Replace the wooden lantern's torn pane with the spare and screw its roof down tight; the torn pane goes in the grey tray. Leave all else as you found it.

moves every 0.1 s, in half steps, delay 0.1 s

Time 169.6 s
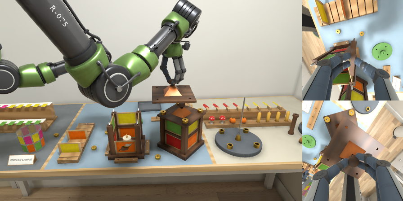C525 R518567438503600496562495421016t500483644i512516646m488517646e470543370 L449605479496599490531510595006t500512644i512488646m488489647e372552421

L447588607502526499500
L452604594502522499500
L457616582502520499500
L465628567500516500500
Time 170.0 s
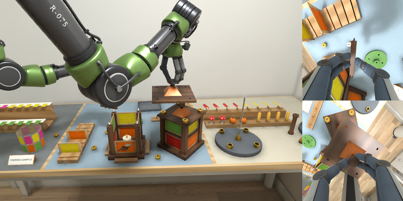C525 R518567438503600496562495421016t500483644i512516646m488517646e470543370 L440622497495599491545511589006t500512644i512488646m488489647e373551428

L474634549500512500500
L482626531
L488610516502504499500
L494582505
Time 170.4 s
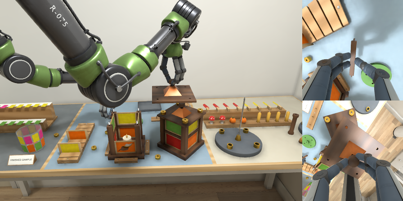C525 R518567438503600496562495421016t500483644i512516646m488517646e470543370 L437640504494599490549511586006t500512644i512488646m488489647e377548434

Rt500521491m500479490 L496558501
L499542498
L497532497
L499520498
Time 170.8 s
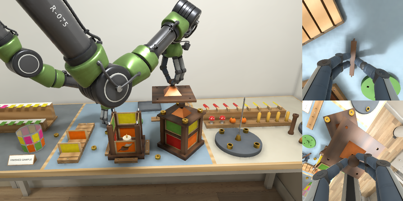C525 R518567438503600496562495421016t500483645i512516646m488517645e470543370 L437650505495599491549511586006t500512644i512488646m488489647e382545440

hold
L499502498
L497500497
hold
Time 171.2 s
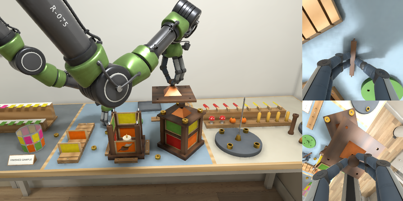C525 R518567438503600496562495421016t500483645i512516646m488517645e470543370 L437652505495599491549510586006t500512644i512488646m488489647e384544442

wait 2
Lt500485493m500518491
hold
L497498497
hold
